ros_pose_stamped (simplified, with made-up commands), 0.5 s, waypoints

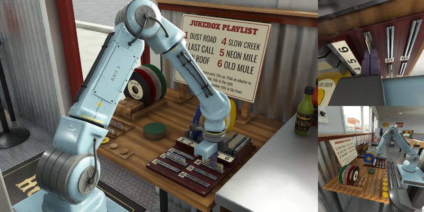R 481 -130 40, -1 -1 -100, -100 0 1, 0. Base. Camera -249 -561 647, 67 60 -44, 65 -76 -3
pose: {position: {x: 0.4810, y: -0.1297, z: 0.0399}, orientation: {x: 0.707, y: -0.707, z: 0.002, w: 0.007}}
gripper: {position: 0.0002}
base: {forward: 0.0000, left: 0.0000, turn_left: 0.000}

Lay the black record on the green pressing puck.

pose: {position: {x: 0.4833, y: -0.1300, z: 0.0488}, orientation: {x: 0.707, y: -0.707, z: 0.006, w: 0.009}}
gripper: {position: 0.0130}
base: {forward: 0.0000, left: -0.0001, turn_left: 0.000}
